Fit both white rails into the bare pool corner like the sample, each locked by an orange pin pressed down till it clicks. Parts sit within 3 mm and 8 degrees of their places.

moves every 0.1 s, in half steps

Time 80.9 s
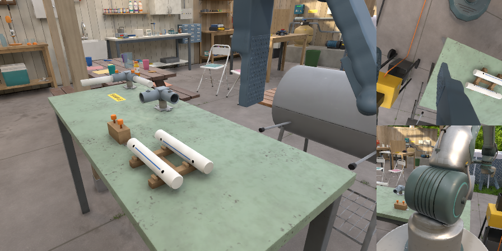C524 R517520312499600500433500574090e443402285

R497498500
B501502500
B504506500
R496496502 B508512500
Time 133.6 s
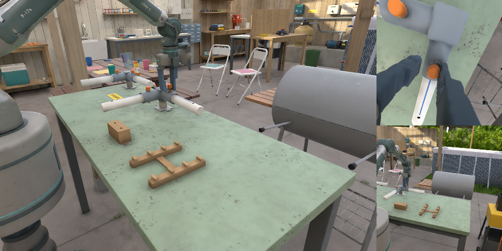C524 R481573517499600499580501559034e416463465

R500444500
R495458496
R487484491
R481498489
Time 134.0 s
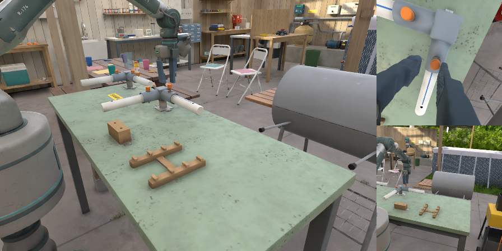C524 R480565517499600500580501559034e413460463

R481510489
R489524492
R495532496
R497536498
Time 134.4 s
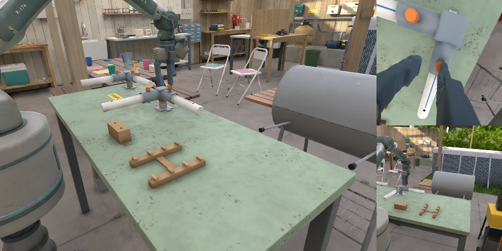C524 R478567516499600500580500559034e413459463

R497532498
R497522498
hold
hold
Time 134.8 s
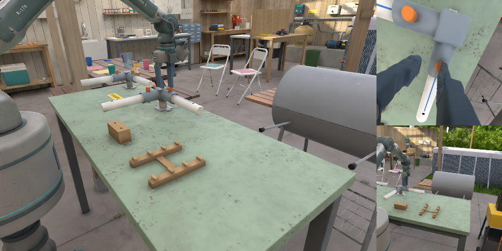C524 R478570516500600500580500559034e413460464

R495494496
R493470492499500502540
R479436482499500502540
R460412466500500500540
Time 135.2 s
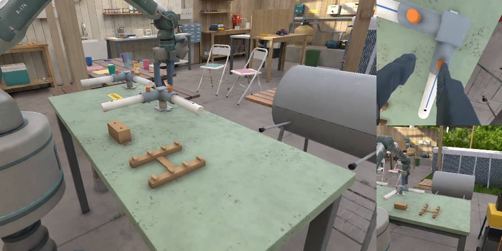C524 R478567515499600500580501559043e411457462

R444408457500500500535
R442418453
R451438462
R466456472
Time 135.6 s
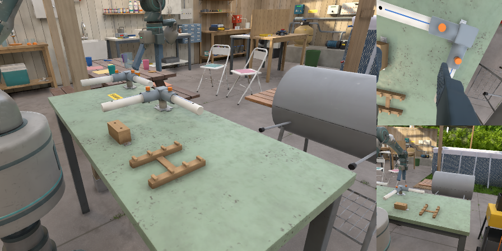C524 R468550507499600500580501559090e399444453

R481478486
R492490494
hold
hold
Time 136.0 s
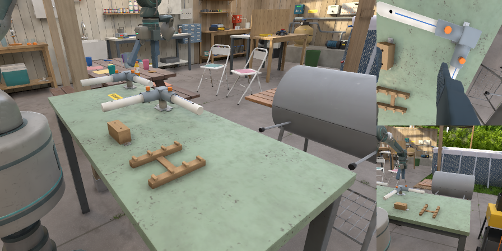C524 R464546505499600500580501559090e397442451

hold
hold
hold
hold
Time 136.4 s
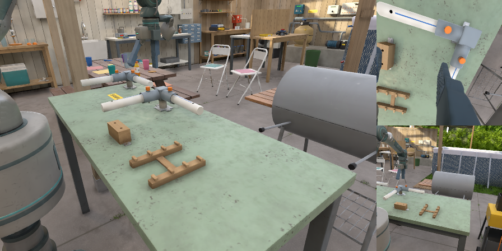C524 R464546505499600500580501559090e397442451

hold
hold
hold
hold
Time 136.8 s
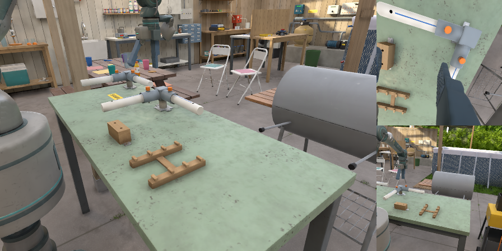C524 R464546505499600500580501559090e397442451

done
